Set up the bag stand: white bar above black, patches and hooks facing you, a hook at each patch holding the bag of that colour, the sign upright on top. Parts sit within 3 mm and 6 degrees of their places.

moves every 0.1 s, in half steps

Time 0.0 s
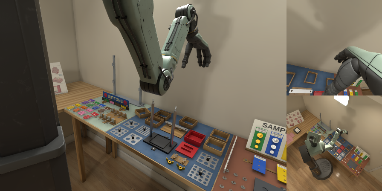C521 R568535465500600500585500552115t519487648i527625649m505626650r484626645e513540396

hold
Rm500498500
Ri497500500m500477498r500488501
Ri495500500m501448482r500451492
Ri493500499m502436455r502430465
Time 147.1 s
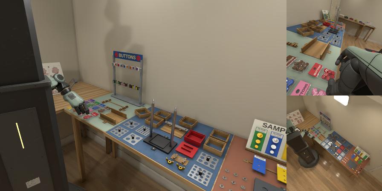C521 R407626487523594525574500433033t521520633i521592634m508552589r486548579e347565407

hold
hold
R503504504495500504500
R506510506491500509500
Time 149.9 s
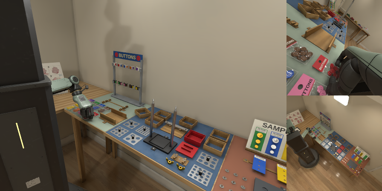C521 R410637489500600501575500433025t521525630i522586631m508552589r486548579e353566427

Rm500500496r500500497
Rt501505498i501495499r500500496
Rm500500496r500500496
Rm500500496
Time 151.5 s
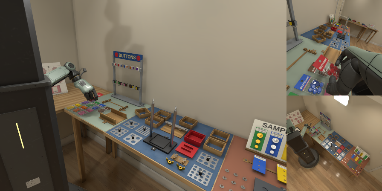C521 R415611513522594527576500435024t522527629i522586630m508554576r486551568e354566432

R516446575532498474500
R516450575532498474500
R518450576531498476500
R521452575532498474500
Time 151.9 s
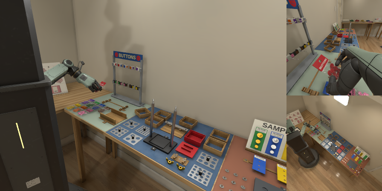C521 R419600529537581545577501436024t522527629i522586630m508554576r486551568e354565437

R521454575530498473500
R522454576530496473500
R524456577532496474500
R528460574531498476500
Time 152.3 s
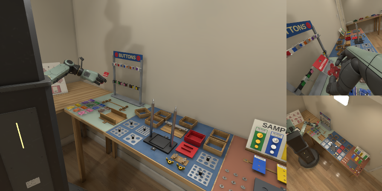C521 R425587549551556565578500438024t522527629i522586630m508554576r486551568e355564445

R529464568529498477500
R524472552521498482500
R519482533513498489500
R510492515507500495500
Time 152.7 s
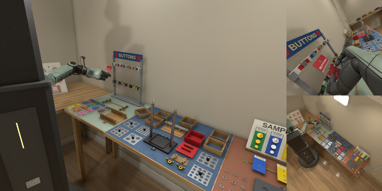C521 R430580561556539573579500439024t522527629i522586630m508554576r486551568e357561453

hold
hold
hold
R507486508499498497500
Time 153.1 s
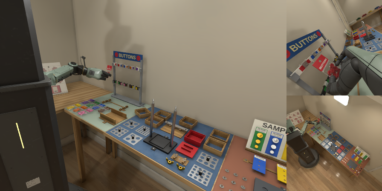C521 R431579562557536574579500439024t522527629i522586630m508554576r486551568e357561454

R515476519
R519482524502500496500
R518496526505500496500
R515504522506500494500
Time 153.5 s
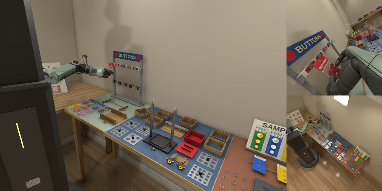C521 R435576568558533575579499439024t522527629i522586630m508554576r486551568e359559458

R510508515507500495500
R508506511507500495500
R509506509507500495500
R509506509508500493500
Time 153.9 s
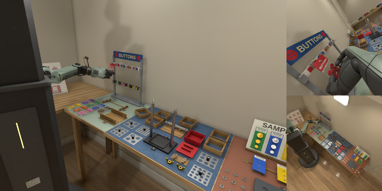C521 R437577571559527576579499439024t522527629i522586630m508554576r486551568e360558462

R507506508508500493500
R507506508507500495500
R507504508507500495500
R505504507507500495500
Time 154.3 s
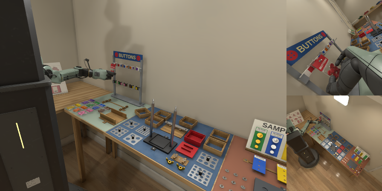C521 R439578573560520577579499439024t522527629i522586630m508554576r486551568e361556464

R505504507507500495500
R507504508508500493500
R506504510508498493500
R505504507507500495500
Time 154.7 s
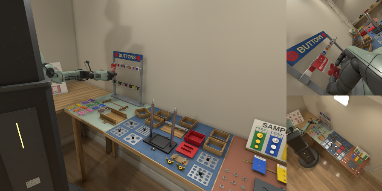C521 R441579575560511579580498439024t522527629i522586630m508554576r486551568e362555467

R506502506506500497500
R503502504504500497500
hold
hold
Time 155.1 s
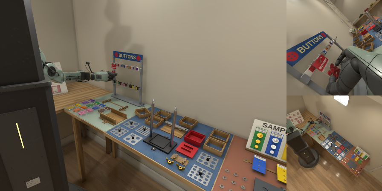C521 R441579576561508579579499439024t522527629i522586630m508554576r486551568e363553470

hold
Rt500503500i501497499
Rt499500500i500499500
Rt500499500i500501500
hold
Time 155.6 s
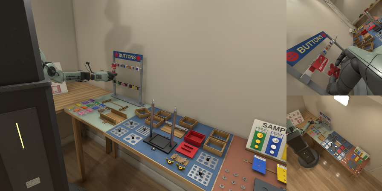C521 R441579576561508579579499439025t522526629i522586630m508554576r486551568e363553470

Rt500498500i499502500
Rt500497500i499503500m500499503r500499502
Rm500499507r500498506
Rm500498509r500497508
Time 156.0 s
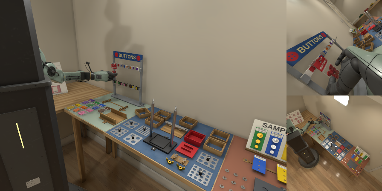C521 R441579576561508579579499439029t522523629i522589630m508553580r486550571e363553470

Rm500499508r500499507
Rm500500506r500500505
R496500495r500500503
R492498489
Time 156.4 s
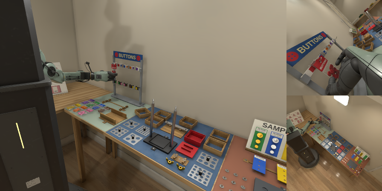C521 R441579575561508579579499439029t522523629i522589630m508552589r486549579e363554469

R490500485
R488500484
R492500489
R497500496
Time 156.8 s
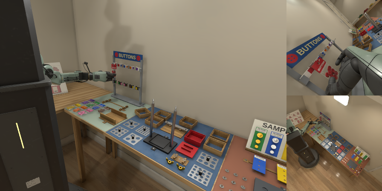C521 R439579572561508579579499439029t522523629i522589630m508552589r487548579e361556465

hold
hold
R500480500500502500500t500503500i500497500
R500460500500504500500t500506500i501493500
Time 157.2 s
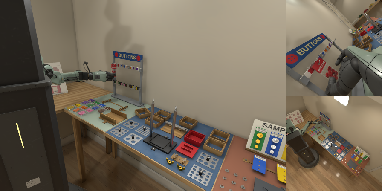C521 R439577572561508579579499439028t522523629i522589630m508552589r487548579e361556465

R501446503501504503500t500509500i500495500
R505440507501504503500t500504500i501495500
R510454515499504502500t500502500i500495500
R515476519
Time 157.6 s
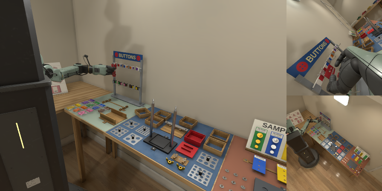C521 R440566574564509577577500436018t522530629i523581630m508552589r487548579e361555467

R515490518t500502500i500498500
R513496514t500503500
R508500511t500500499i500498499
R506500510i500500501
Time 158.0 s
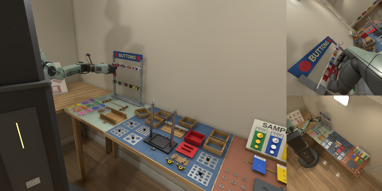C521 R443565577564509576577500436014t522533629i523579630m508552589r487548579e363553470

Rt500500499i500499500
Rt500503499i500498499m500500499r500500499
Rt500500501i500501500m500500501r500500501
Rt500501501i500501500
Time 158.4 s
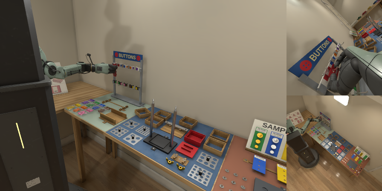C521 R443565578564509577577500436013t522533628i523578630m508552589r487548579e363553471

Rr500500501
hold
hold
hold
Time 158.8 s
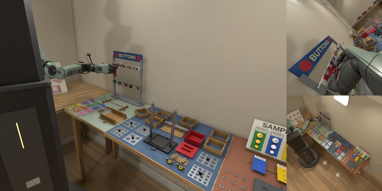C521 R443565578564509577577500436013t522534629i523579630m508552590r487548580e363553471

R488500484t500499500i500501500
R474500465t500496500i499504500
R458502447496500503500t500492500i499507500
R450506436491500509500t500491500i499510500
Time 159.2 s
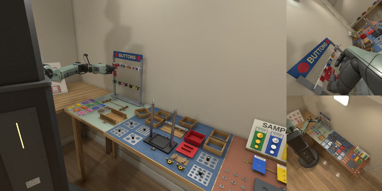C521 R438565571564511576577500436019t522530629i523583630m508552590r487548580e360557463

R443518430484500512500t499490504i498510504
R439530428480500516500
R439540428476500519500
R440546431476498519500
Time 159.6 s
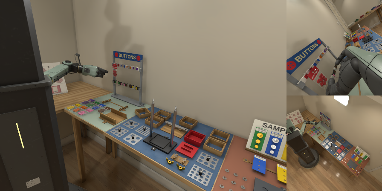C521 R424572555561530574577500436033t521520633i521593634m508552590r487548580e354563446

R441550433476498519500
R441552436476500519500
R442554439474500518500
R442558439473500520500
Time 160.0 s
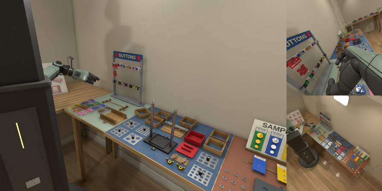C521 R411584540554551567578499437034t521520633i521593634m508552590r487548580e351566434

R444562440474498522500
R445562443472498521500
R447564443472500521500
R447566446471500523500
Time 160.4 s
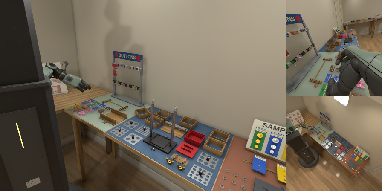C521 R399597528545569557579499438034t521520633i521593634m508552590r487548580e351566426

R448570449469498524500
R452572451468498526500
R454574455468500526500
R458574461470500525500
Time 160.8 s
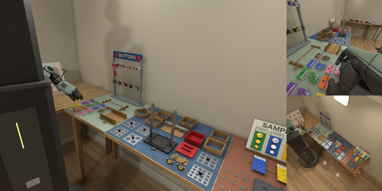C521 R386615514529589537579500439034t521520633i521593634m508552590r487548580e351567424

R468560471479500518500
R480542482488500509500
R491522491
R497506496
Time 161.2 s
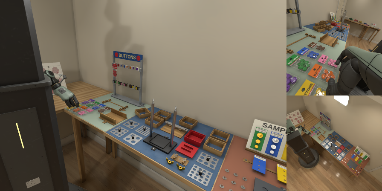C521 R381625510521594527579500439034t521520633i521593634m508552590r487548580e351567424

hold
hold
R503506504495500504500
R505512507489500508500
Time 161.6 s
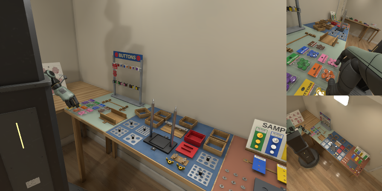C521 R381626510520595526579500439034t521520633i521593634m508552590r487548580e351566425

R508518511484500512500
R510522515481500515500
R508524514481500515500
R508522511481500515500
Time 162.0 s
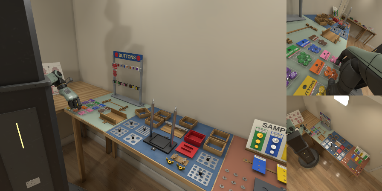C521 R382632512509599511579500439034t521520633i521593634m508552590r487548580e351566434

R505520507483500514500
R504520505485500510500
R503516504489500508500
R501512503493500505500
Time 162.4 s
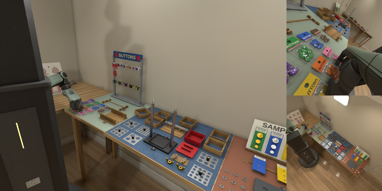C521 R383636513501600501579500439034t521520633i521593634m508552590r487548580e352564442

hold
R501502498
R501502498500500500500i500499500
hold
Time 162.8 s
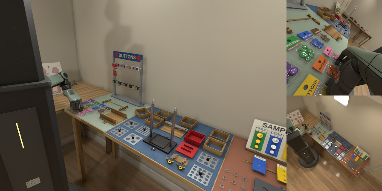C521 R383636512500600500579500439033t521520633i521592634m508552590r487548580e352564443

Rt501502496i501498497
R500504500t501506496i501495496
R500506500t501509497i502492497
R500508500t500509499i501496499
